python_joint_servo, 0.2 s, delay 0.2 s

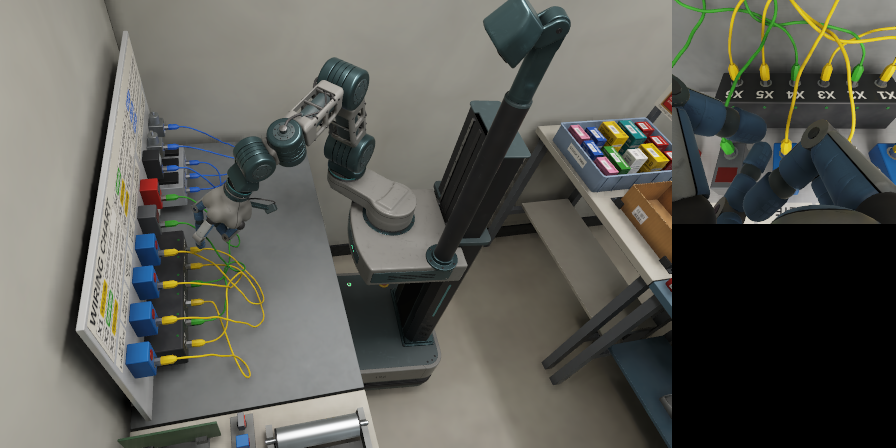R joints 42 -93 12 96 28 50 -25, 551 160 1045, 43 5 -90, 56 77 31, 43, tips 0 -31 128, -24 0 98, 0 31 158, -30 0 158. Torso joints 570. Base. Camera 414 835 1916, -15 -62 -77, -99 12 10
arm.servo_j([0.737, -1.628, 0.203, 1.678, 0.494, 0.873, -0.439])
arm.gripper.move(0.043)
arm.move_thumb(0.000, -0.031, 0.128)
arm.move_index(-0.024, 0.000, 0.098)
arm.move_middle(0.000, 0.031, 0.158)
arm.move_ring(-0.030, 0.000, 0.158)
torso.move(0.570)
base.move(0.000, 0.000, 0.000)

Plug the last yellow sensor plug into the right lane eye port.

arm.servo_j([0.936, -1.665, 0.005, 1.890, 0.386, 0.847, -0.498])
arm.move_index(-0.023, 0.000, 0.098)
arm.move_middle(0.000, 0.031, 0.157)
